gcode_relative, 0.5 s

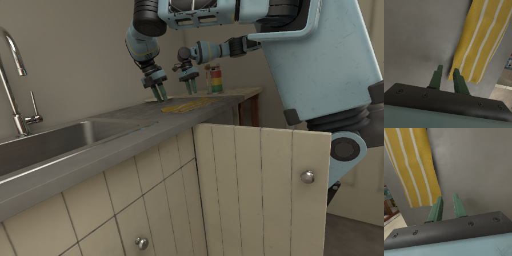R 555 -114 962, -21 11 -97, 98 0 -22, 25. L 557 140 963, -20 -15 -97, -98 0 20, 26. Base. Camera -72 833 1064, 55 -79 -26, -83 -54 -12

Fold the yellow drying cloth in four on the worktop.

T1 G91 G1 X-2.0 Y22.1 Z9.7 A1.5 B-3.8 C13.0 S37.6
T2 G91 G1 X-38.4 Y-18.3 Z10.3 A-1.1 B-4.6 C13.0 S37.7
